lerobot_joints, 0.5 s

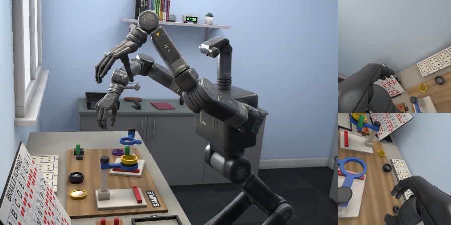R joints 129 44 -115 104 98 -49 23, 524 -136 181, 0 -1 -100, 80 60 -1, 43, tips 15 18 124, 24 76 125, 6 76 125, -10 41 63, -21 39 59. L joints 118 18 -50 56 57 -109 27, 596 178 442, 0 0 -100, -100 0 0, 96, tips 15 12 123, 21 -106 124, 4 -106 125, -13 -107 122, -28 -104 102. Torso joints 225. Base. Camera 973 1408 669, -42 -87 -25, -91 41 7
{"right_j1.pos": 128.5, "right_j2.pos": 44.4, "right_j3.pos": -115.0, "right_j4.pos": 104.3, "right_j5.pos": 97.9, "right_j6.pos": -49.2, "right_j7.pos": 22.7, "right_grip.pos": 45, "right_thumb_x.pos": 14.8, "right_thumb_y.pos": 17.9, "right_thumb_z.pos": 124.5, "right_index_x.pos": 23.6, "right_index_y.pos": 75.7, "right_index_z.pos": 125.1, "right_middle_x.pos": 6.3, "right_middle_y.pos": 75.5, "right_middle_z.pos": 125.5, "right_ring_x.pos": -9.8, "right_ring_y.pos": 40.9, "right_ring_z.pos": 63.4, "right_little_x.pos": -21.1, "right_little_y.pos": 38.5, "right_little_z.pos": 59.0, "left_j1.pos": 117.8, "left_j2.pos": 18.2, "left_j3.pos": -49.8, "left_j4.pos": 56.4, "left_j5.pos": 56.6, "left_j6.pos": -109.0, "left_j7.pos": 27.2, "left_grip.pos": 100, "left_thumb_x.pos": 15.1, "left_thumb_y.pos": 12.0, "left_thumb_z.pos": 123.1, "left_index_x.pos": 21.1, "left_index_y.pos": -105.7, "left_index_z.pos": 124.2, "left_middle_x.pos": 4.0, "left_middle_y.pos": -106.2, "left_middle_z.pos": 125.3, "left_ring_x.pos": -12.5, "left_ring_y.pos": -106.9, "left_ring_z.pos": 121.5, "left_little_x.pos": -28.1, "left_little_y.pos": -104.4, "left_little_z.pos": 102.2, "t1.pos": 224.6, "forward.pos": 0.0, "left.pos": 0.0, "turn_left.pos": 0.0}

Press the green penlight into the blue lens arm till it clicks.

{"right_j1.pos": 116.9, "right_j2.pos": 42.7, "right_j3.pos": -112.4, "right_j4.pos": 82.9, "right_j5.pos": 104.9, "right_j6.pos": -47.1, "right_j7.pos": 1.0, "right_grip.pos": 45, "right_thumb_x.pos": 14.8, "right_thumb_y.pos": 18.6, "right_thumb_z.pos": 124.5, "right_index_x.pos": 23.8, "right_index_y.pos": 75.8, "right_index_z.pos": 125.1, "right_middle_x.pos": 6.2, "right_middle_y.pos": 75.5, "right_middle_z.pos": 125.5, "right_ring_x.pos": -9.8, "right_ring_y.pos": 39.8, "right_ring_z.pos": 65.9, "right_little_x.pos": -21.1, "right_little_y.pos": 38.7, "right_little_z.pos": 58.9, "left_j1.pos": 117.9, "left_j2.pos": 18.2, "left_j3.pos": -49.8, "left_j4.pos": 56.5, "left_j5.pos": 56.6, "left_j6.pos": -109.1, "left_j7.pos": 27.2, "left_grip.pos": 100, "left_thumb_x.pos": 15.1, "left_thumb_y.pos": 12.0, "left_thumb_z.pos": 123.1, "left_index_x.pos": 21.1, "left_index_y.pos": -105.6, "left_index_z.pos": 124.2, "left_middle_x.pos": 4.0, "left_middle_y.pos": -106.2, "left_middle_z.pos": 125.3, "left_ring_x.pos": -12.5, "left_ring_y.pos": -106.9, "left_ring_z.pos": 121.5, "left_little_x.pos": -28.1, "left_little_y.pos": -104.4, "left_little_z.pos": 102.2, "t1.pos": 224.5, "forward.pos": -0.2, "left.pos": 0.1, "turn_left.pos": 0.0}
